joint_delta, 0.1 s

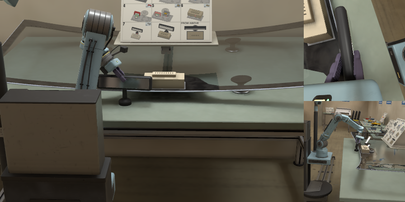R joints 26 25 37 103 -85 106 -93, 491 -113 962, -21 -66 -72, -98 11 19, 27. Torso joints 373. Base. Camera -1383 -354 1632, 92 6 -38, 6 -100 -1

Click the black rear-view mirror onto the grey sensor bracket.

R503495502506503495504491 B500500500
